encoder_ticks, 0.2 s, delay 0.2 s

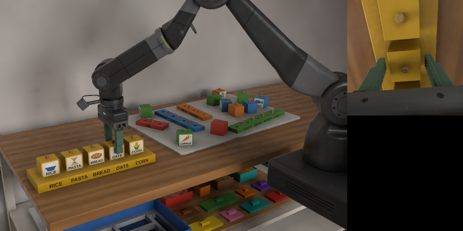R joints -52 58 65 0 58 -38, 493 442 62, 0 -1 -100, 100 0 0, 60. Torso joints 531. Base. Camera -518 902 541, 79 -52 -33, -55 -83 1
1459,2706,2785,2043,2704,1614,60,531,0,0,2048

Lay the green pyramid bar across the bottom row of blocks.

1510,2597,2891,2061,2689,1627,60,531,0,0,2048
